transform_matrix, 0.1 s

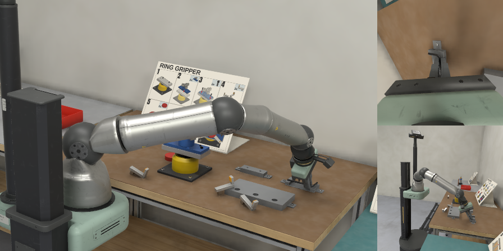R 669 -401 876, 50 1 -87, -87 -1 -50, 4. Base. Camera -1106 -1050 1691, 80 50 -32, 55 -84 4
matrix: 0.016 -0.866 0.499 0.669 -1.000 -0.011 0.014 -0.401 -0.006 -0.500 -0.866 0.876; gripper: 0.004
base: 0.000 0.000 0.000

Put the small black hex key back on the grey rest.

matrix: 0.016 -0.867 0.497 0.670 -1.000 -0.013 0.010 -0.401 -0.002 -0.497 -0.867 0.872; gripper: 0.000
